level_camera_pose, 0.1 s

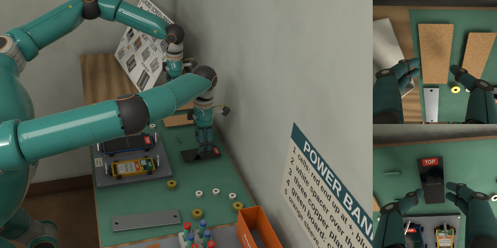R 57 815 1045, 0 100 1, 23 1 -97, 43, tips 0 -31 145, 12 30 147, -12 29 147. L -33 813 1335, 0 100 0, 20 0 -98, 59, tips 0 39 145, 12 -37 147, -12 -37 147. Base. Camera 1690, 1 58 82, 100 -1 0
R514704511500600501523501403043t500500500i500500500m500500500 L492703584500600500520500402059t500500500i500500500m500500500 B500500500

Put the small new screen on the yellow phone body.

R514704511500600501524501403043
